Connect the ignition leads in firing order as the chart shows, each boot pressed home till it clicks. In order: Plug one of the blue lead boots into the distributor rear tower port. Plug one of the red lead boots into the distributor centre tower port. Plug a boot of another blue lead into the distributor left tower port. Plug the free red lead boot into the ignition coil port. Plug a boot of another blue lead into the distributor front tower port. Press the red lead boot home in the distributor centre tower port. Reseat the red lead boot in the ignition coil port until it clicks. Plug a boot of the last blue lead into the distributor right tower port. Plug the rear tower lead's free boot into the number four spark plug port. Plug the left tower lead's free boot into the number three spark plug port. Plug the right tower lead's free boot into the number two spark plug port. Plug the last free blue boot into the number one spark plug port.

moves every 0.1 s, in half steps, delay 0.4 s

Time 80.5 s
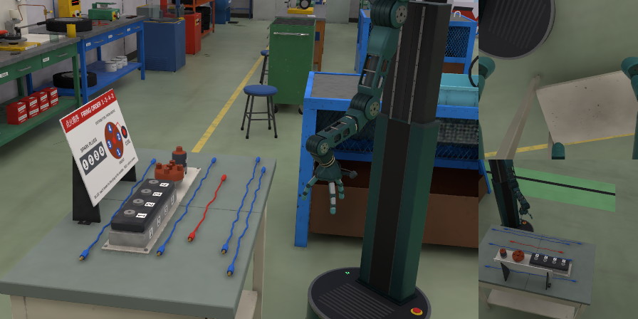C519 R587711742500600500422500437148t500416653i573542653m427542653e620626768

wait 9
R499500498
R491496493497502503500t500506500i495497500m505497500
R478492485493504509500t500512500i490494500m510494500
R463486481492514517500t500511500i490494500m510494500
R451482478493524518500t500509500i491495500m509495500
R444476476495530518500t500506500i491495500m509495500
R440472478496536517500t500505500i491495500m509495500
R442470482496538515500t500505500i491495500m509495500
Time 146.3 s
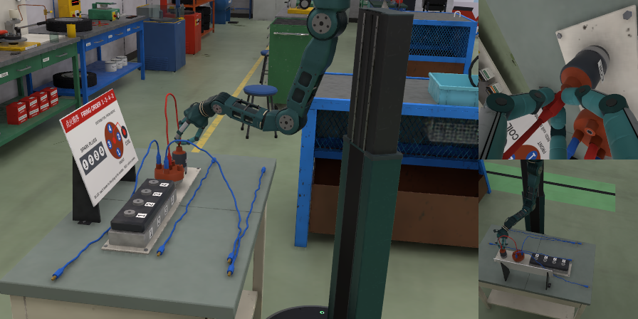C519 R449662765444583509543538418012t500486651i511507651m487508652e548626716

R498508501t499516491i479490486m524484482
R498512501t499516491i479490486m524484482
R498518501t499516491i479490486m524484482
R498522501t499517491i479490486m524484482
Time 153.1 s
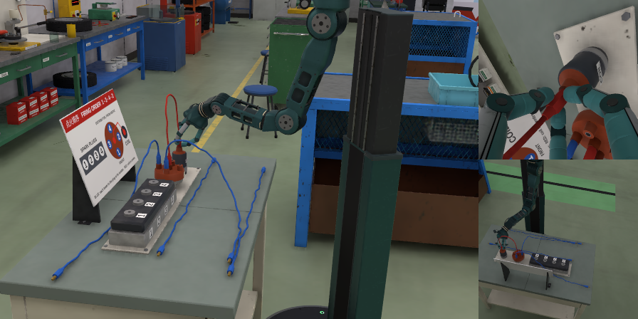C519 R449664765446583509544537418014t500486651i514508652m486508652e548626716

Rt500514492
R498500501t500515492i477487484m522488486
R498504501
R498510501
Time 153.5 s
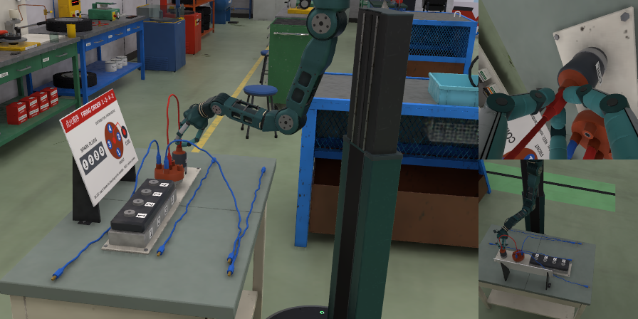C519 R449664765446584509544537418013t500487651i513508652m487508652e548626716

R496516500
R496520500
R496522500i477486484m523488485
Ri476486483
R496516500t500516491m523487485
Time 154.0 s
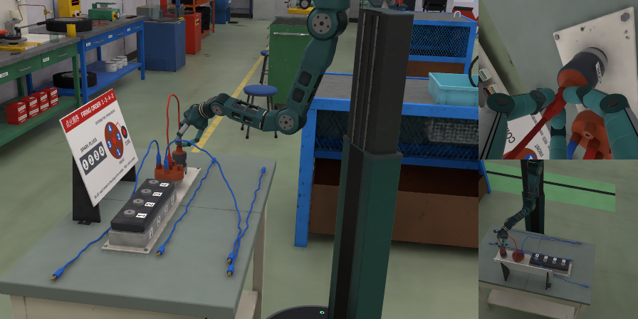C519 R449664765445583509544538418013t500487651i513508652m487508651e547626716

R497506499
R497498499
R498494501
R498492501
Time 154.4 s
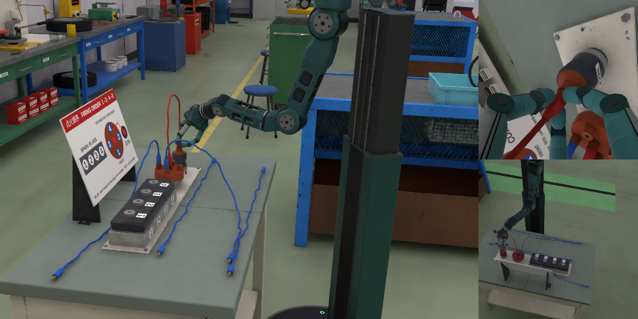C519 R449664765445583510543538418013t500487651i513508652m487508651e547626716

hold
hold
R500496500t500508496i487492492m512494493
R500500500t500500499i499500500m501500500
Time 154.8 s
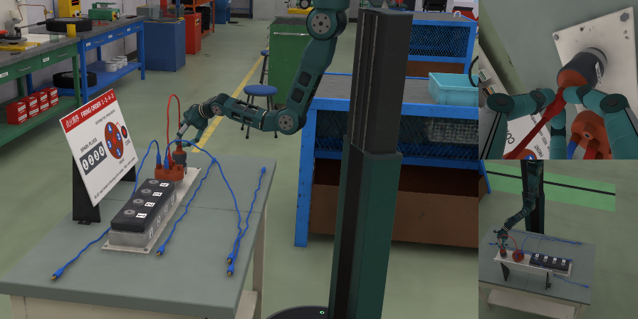C519 R449664765446584509544537418013t500487651i513508652m487508651e547626716

R500502500t500499500i501500500m499500500
Rt500499500i501501500m499501500
Rt500498500i502501500m499501500
Rt500498500i502501500m499501500
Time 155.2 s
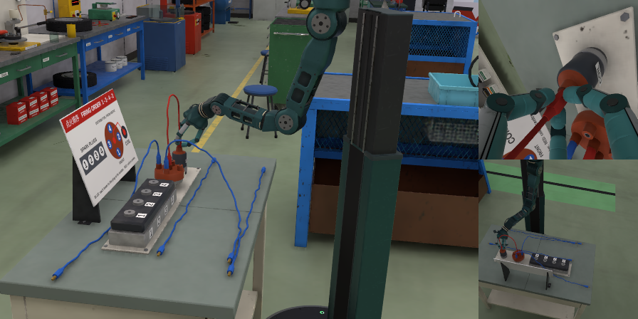C519 R449664765446583509544537418014t500486651i514508652m486508652e548626716

Ri503501500m499501499
R504500498
R510484498498502501500i503502500
R514468498494504502500
R516456497478518510500t500499500m499500501
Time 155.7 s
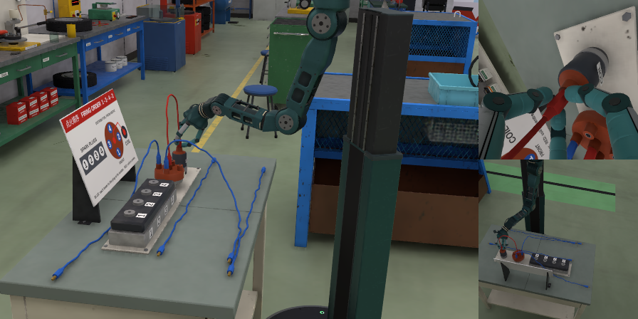C519 R449664765445583509543538418019t500483651i515509652m484509652e548626716

R514452498457536516500t500496501i502501501m497502501
R506462504445550524500t500494501i503501500m496502501
R496476511438556529500
R493482518439560531500
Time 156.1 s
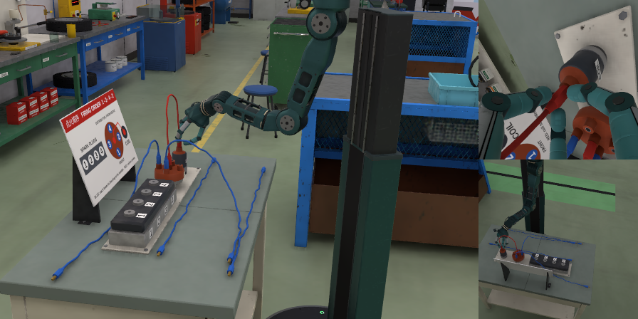C519 R451659765444583508540535415022t500483651i518511652m483510651e549627716

R492480523440562533500t500499500
R496478526442562536500t500499500
R499476527442562538500
R505478526443562540500m499501500
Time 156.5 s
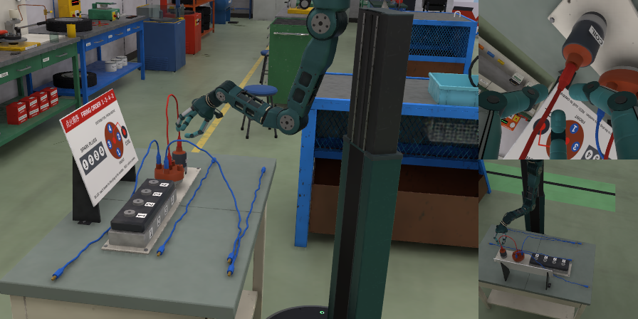C519 R452652765432573499506505400030t500477652i520512652m480512652e549626717

R509478525444560542500
R513480525445558544500
R518482527443558544500i499500500
R522486530443560544500m496502501
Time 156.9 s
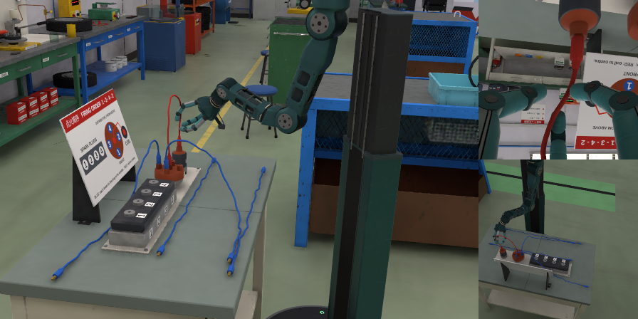C519 R451647771414550509463452420032t500476652i521512652m480512652e549626719

R526488535445560544500m494504502
R528496540447562545500m490506503
R531504547450566546500m487508503
R535514557452570545500m483510504
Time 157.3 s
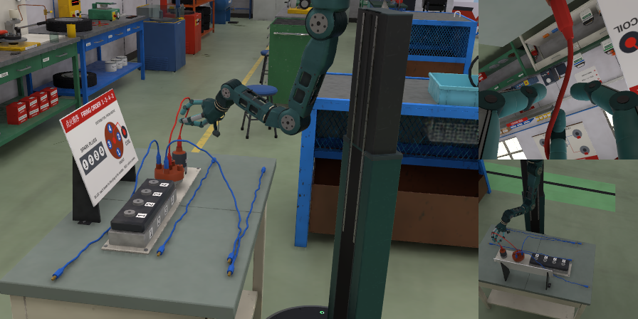C519 R453644776410532529458418461029t500476652i521512652m483510651e551627718

R538522567454572544500m481511505
R543528573456574545500m478513506
R509498511498500501500i500500501m476514507 B500500500
R510496513500498500500m474515507
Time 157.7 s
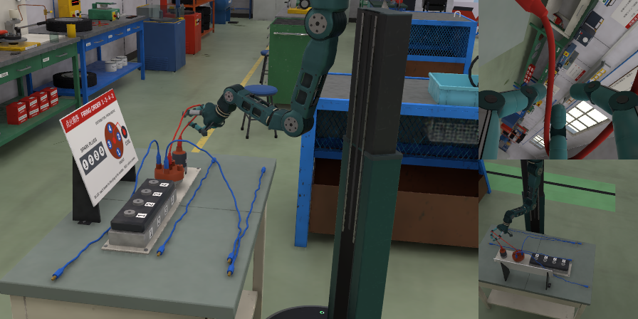C519 R458646783425522562487403518023t500476652i521512652m490506649e555628715

R521510532482518514500m475515505
Ri505503501m476514504
Rm474515503
Ri505503501
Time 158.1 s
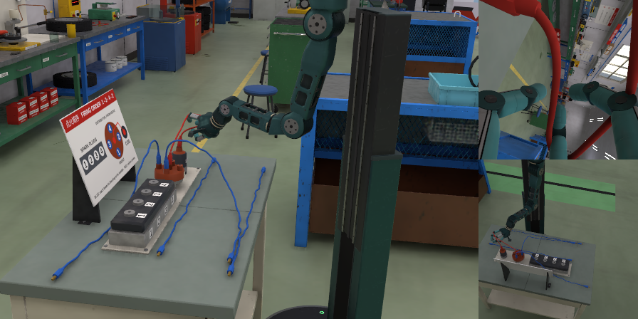C519 R460651784438520576504404529024t500476652i517510652m485509651e555628714

Ri507504501m474515503
R514492527493502505500i508504502m474515503
Ri509505502m473515503
R510492524i509505502m473516503
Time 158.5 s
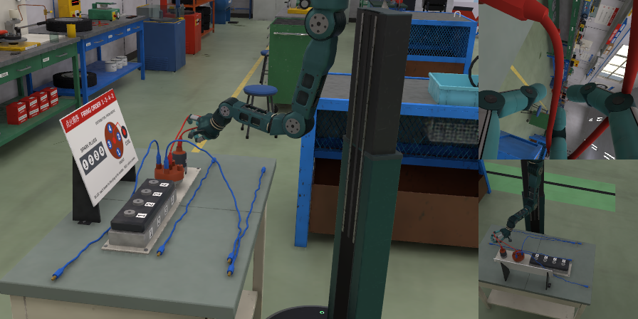C519 R461654784444521580512407534026t500476652i517510652m483510652e554628714

R510492522i510506502m472516503
R509494520
Ri511506502
R511494519m473516502
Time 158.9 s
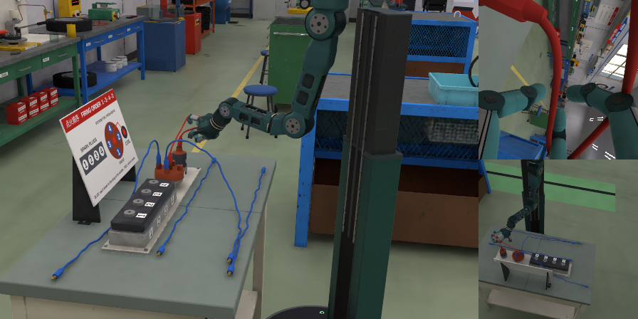C519 R461654785444521580513407534026t500476652i517510652m483510652e554628714

R508494518i512507502
R507492517i513507502m472516502
R510492513i513508502
R513490510i514508502
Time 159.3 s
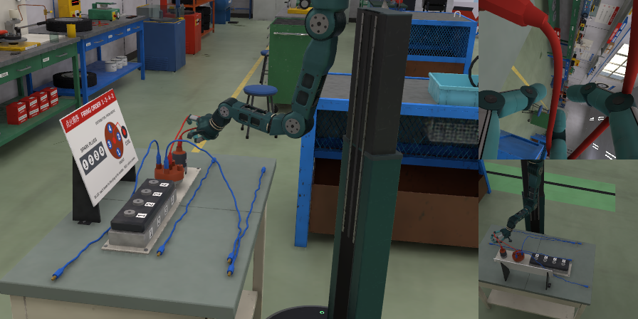C519 R461654784444522580513407534028t500476652i518510652m481511652e554628714

R518488501
R522488490i514508502
R529488485i514508502
R534488483i515509502
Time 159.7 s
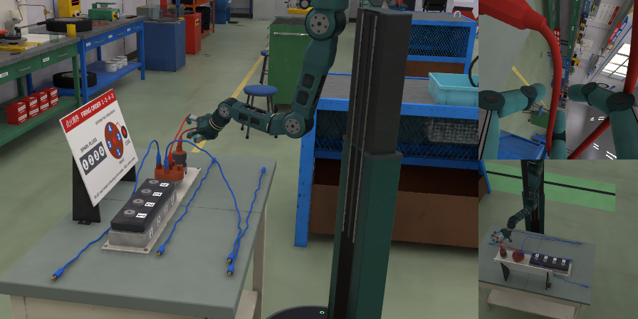C519 R461654783444522580514407534030t500476652i518511652m479512653e554628713

R540488483
R544490485i515509502
R551490491i514508502
R559490496
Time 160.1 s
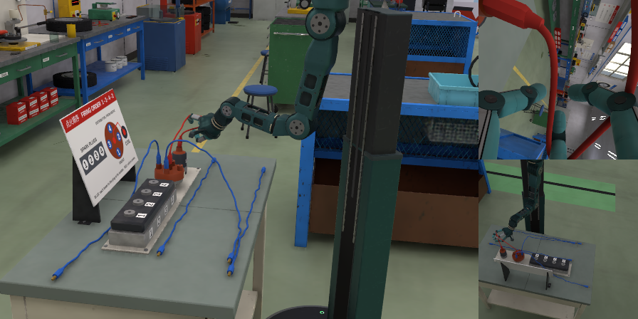C519 R464652779444522580514408536030t500476652i519511652m479512653e559629710

R566490502i510506502
R570492507i508504501m469518502
R574492509i505503500
R509492505499500503500t500499500i503502500m464521502 B500500500
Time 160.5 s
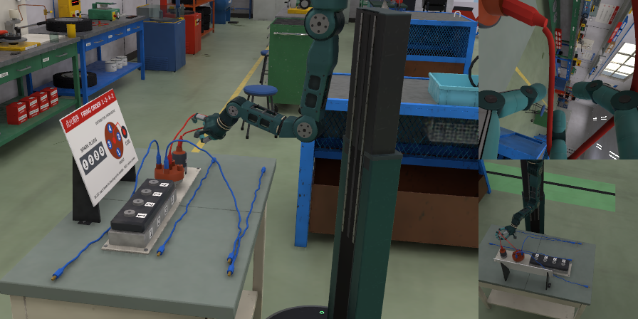C519 R468651774444522580514408536033t500476652i524514653m481511653e564630708

R518492505499500503500i501500500m461523503
R539492505i501500500
Ri501501500
Ri501500500
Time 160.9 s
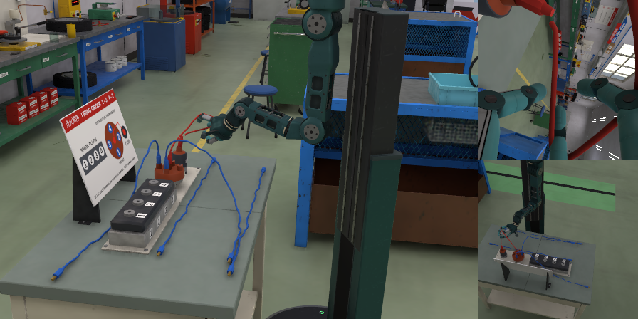C519 R473651772443522579514408536032t500476652i529517654m487507651e568630706

R532492508i500500501
R532492508i500500501
R530494509i500500501
R527496508i500500499
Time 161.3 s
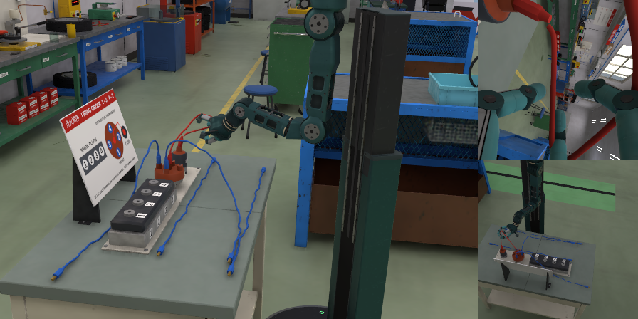C519 R472651772442522579515408536035t500475652i525515653m480511652e569630706

Ri500500499
R525494507i500500499
Rm471517500
R525496507i501500500m472516500
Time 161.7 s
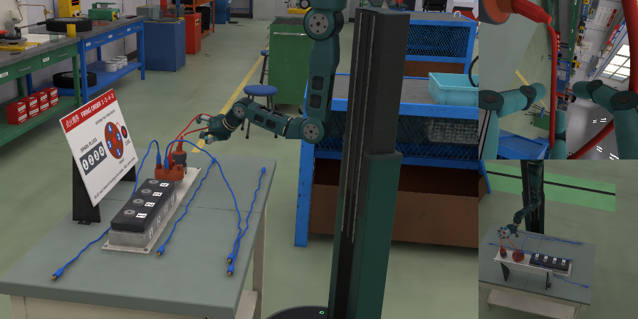C519 R472651772442522579515408537035t500475652i524514654m479512653e569630706

R524496505
Rm474515500
R524494505t500501500i501500500m486508501
R520490502502498499500t500502499i497498499m500500499
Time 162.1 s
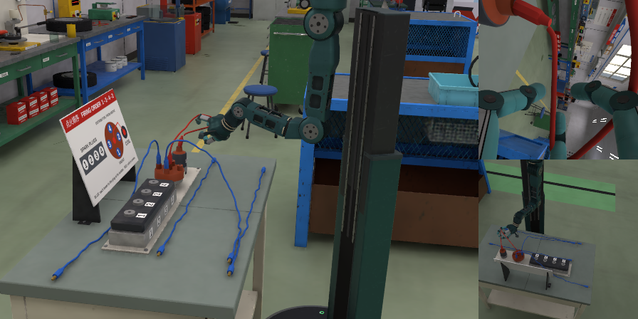C519 R471651771442522579515408537035t500475652i522512652m477514653e568630706

R516486497503492497500t500501500i500500501m501500500
R508482488506480493500t500502500i498499500m501500500
R497478482510470489500t500499501i502501501m494503502
R492480482512466488500m492505503
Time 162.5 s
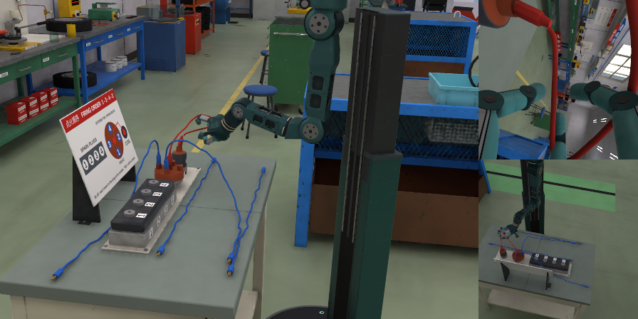C519 R471651771442522579515408537033t500475652i521512652m478513652e568630706

R489484481512462488500m490506503
R489488485514460487500m491505502
R490488487514460487500m493504501
R492490491514460487500
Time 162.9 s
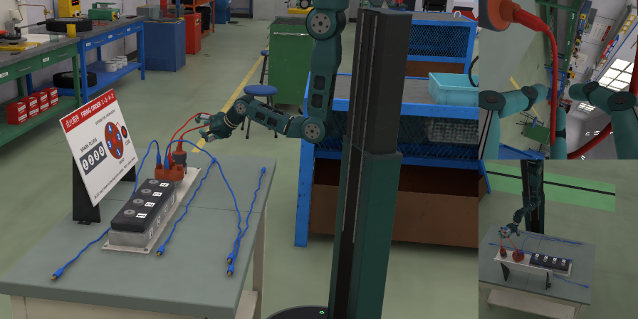C519 R469648768432522570504406533027t500476652i520512652m484509651e569630706

R491490493514460487500m498501500
R489492496513460486500
R490492498513460486500m502499500
R492494501513460486500m503498499
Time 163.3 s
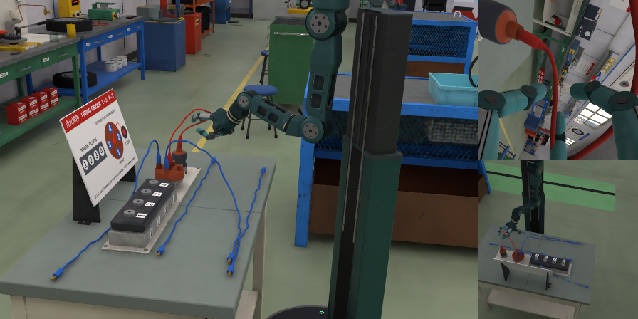C519 R467646765418523552489404525034t500475653i521512653m476514653e568630706

R493494505513458486500m504498499
R492492508513456486500m504497499
R491492508513456486500m505497499
R490492511515454485500
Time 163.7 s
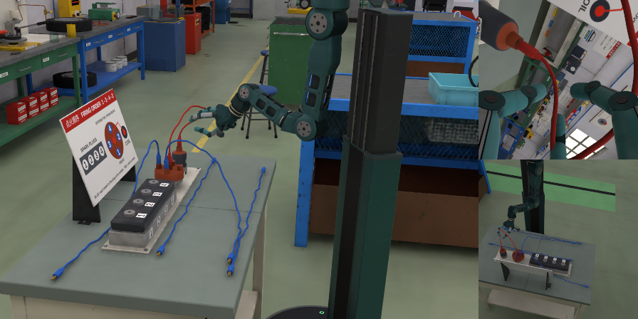C519 R464644763408529525472404507036t500475653i521512653m474515654e561629712

R489490516515454485500m504498499
R486488519514454483500m504498499
R485488522514454483500
R484486524515456485500m503498499
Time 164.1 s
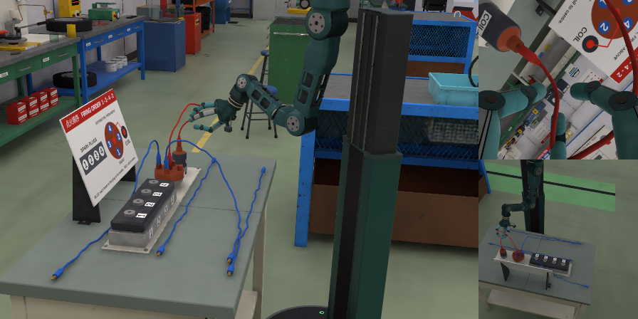C519 R463643764407536501464408489034t500475653i521512653m476514653e555628719

R483484527513460486500
R485484522509472490500m502499499
R487486516507484495500m499501500
R493494509503492497500m498501501
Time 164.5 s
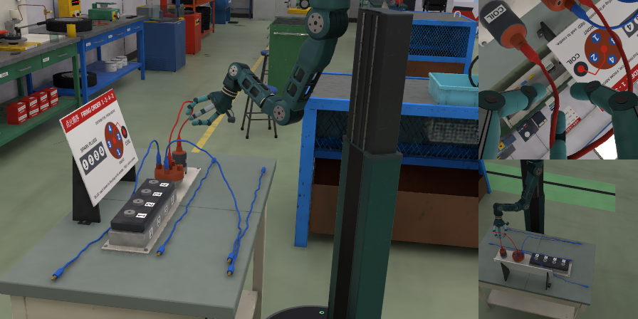C519 R460640767416549474461415465032t500475653i521512653m479512653e544622732

hold
hold
hold
R503494503503500501500
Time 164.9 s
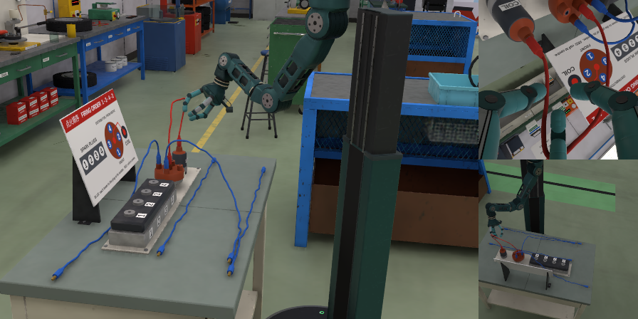C519 R457637772428557460465421450031t500475653i521512653m481511652e535614742

R507486506503500503500
R512476512505502507500
R519468518508504508500
R526462524508504508500
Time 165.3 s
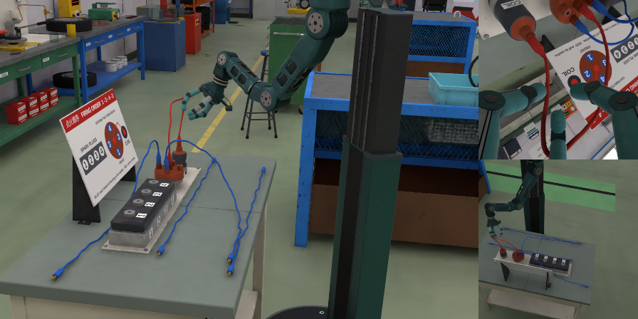C519 R457637772429557460464421450032t500475653i521512653m480512653e535613742

R528462525508502509500
R528466525508502509500
R527472523508502508500
R521482517505502507500
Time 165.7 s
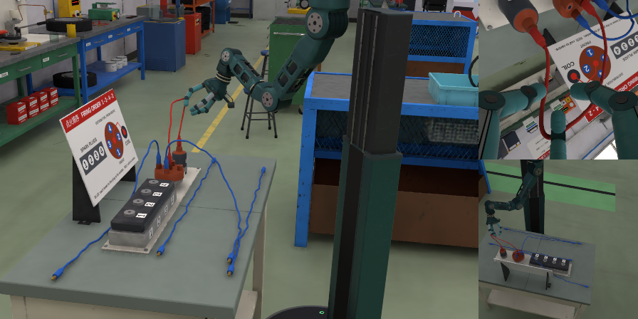C519 R461632775426556464467422447032t500475653i521512653m480512653e537614743

R513490510
R507494506501500502500
R501498502
hold
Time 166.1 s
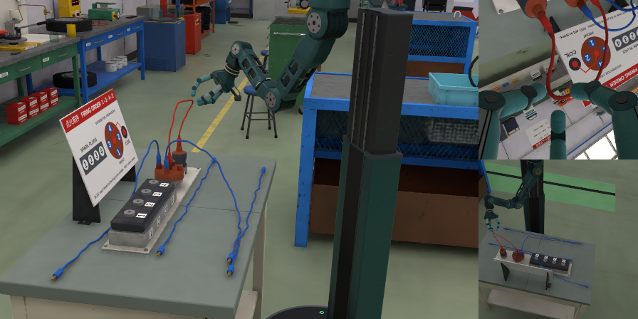C519 R466625780422554468471423443032t500475653i521512653m480512653e540615744

hold
R512502508498504501500
R521504519496512502500
R512516532486534504500
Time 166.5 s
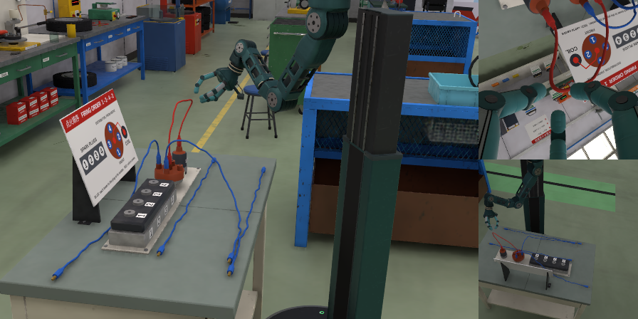C519 R468624782421553469472423442032t500475653i521512653m480512653e541615744

R495528544476556506500
R486538552473570507500
R481544556472578510500
R483550555472580512500
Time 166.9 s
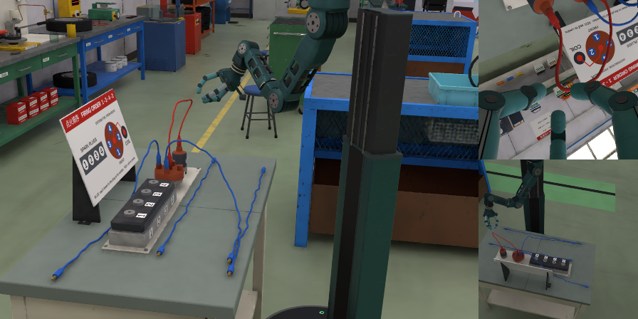C519 R470625786417550477466420450032t500475653i521512653m480512653e544616744

R486552554473580514500
R492554552476582515500
R496556545477582518500
R502560534479582522500
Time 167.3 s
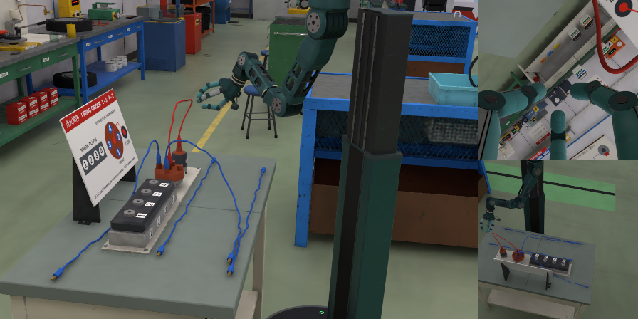C519 R467633797410543511456411486032t500475653i521512653m480512653e545619740

R508562523482580523500
R515564509483576525500
R520562500482572529500
R525560491482570534500
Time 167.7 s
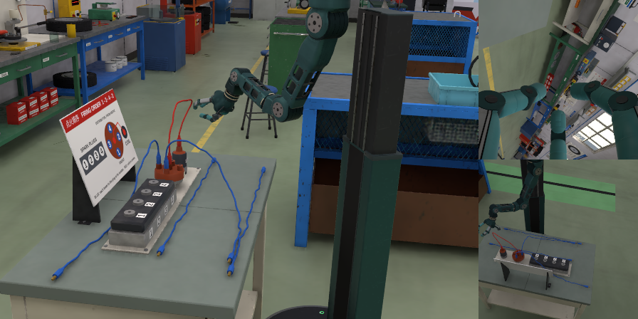C519 R466645809426538555472408526032t500475653i521512653m480512653e545621734

R529556485483568536500
R528550479481566541500
R526546475479564546500
R520546472474562551500
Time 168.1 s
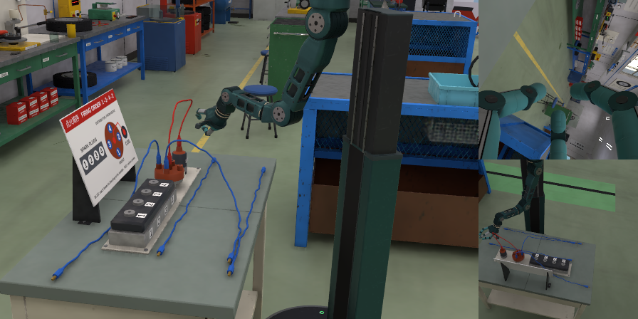C519 R471661812463536586518412545032t500475653i521512653m480512653e545623727

R513548470472558551500
R507560471475546543500
R502568475480534535500
R501556487489520520500
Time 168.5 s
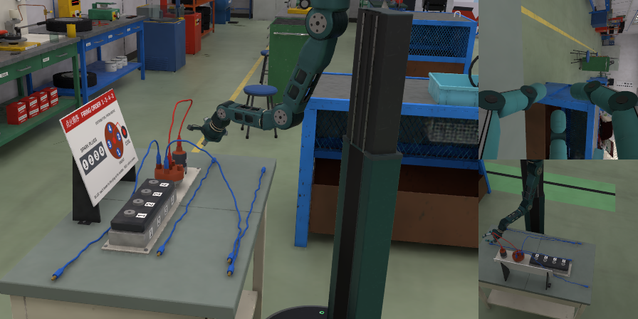C519 R477671807493543590565434537032t500475653i521512653m480512653e545624723

R500538496
R501520497498500501500
hold
hold
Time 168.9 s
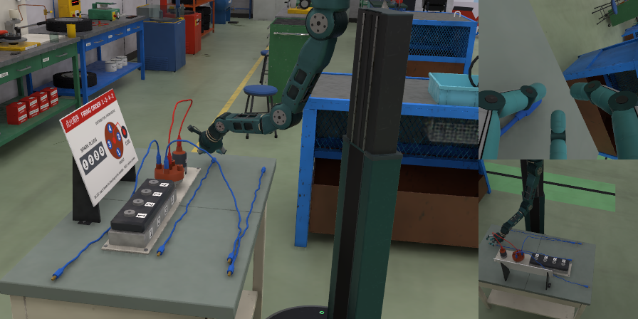C519 R478685802504555583588458524032t500475653i521512653m480512653e543624723

R503502501500498500500
R503508501
R503516501500496500500
R502522499
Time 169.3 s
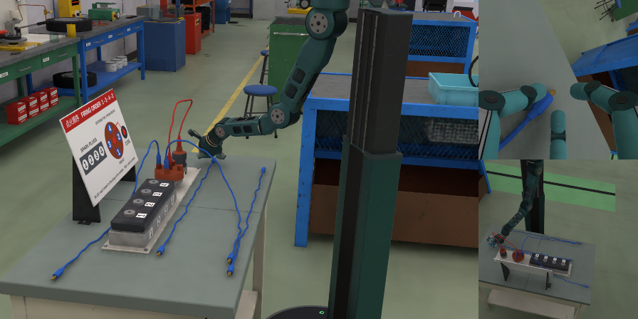C519 R478687801504556583588458524032t500475653i521512653m480512653e542623724

R502522499
R502518499t500503500i497498500m503498500
R500512500t500509500i492495500m505497500
R502508499i495497500
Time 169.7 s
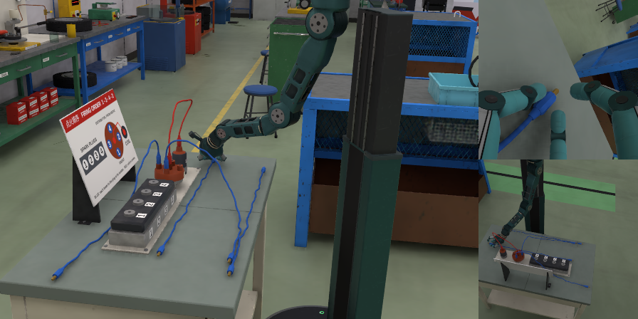C519 R479690802502556583587458526032t500475653i521512653m480512653e543623724

R502506499i495497500m505497500
Rt500501500i498499499m501499500
R500506500t500509495i488493493m512493493
Rt500517491i479488486m521488486
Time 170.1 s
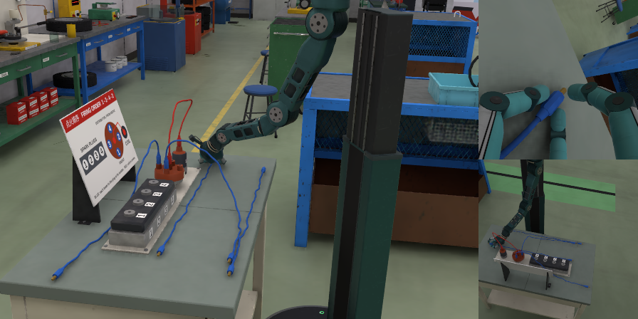C519 R479693802502556583587458526020t500483653i516509653m484509653e541622725

R500506500t500519489i478487485m524486484
R500506500i487492491m523487485
hold
hold
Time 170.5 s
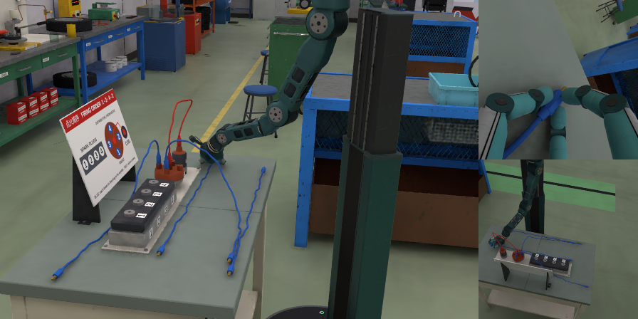C519 R479693802502556583587458526011t500485652i508505649m486508652e541622725

R500504500
hold
R502502499
R502498499
R500488500
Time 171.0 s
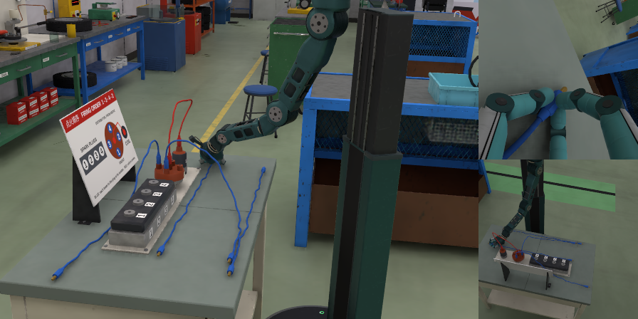C519 R479693802502555583587458525008t500485651i505503647m486508651e540622725

R499472498497502503500t500515492i490494493m520488487
R495450493490508511500t500512494i495497496m515490490
R491438484481516521500i495497497m515490491
R485446471469526533500i494496496m516489490
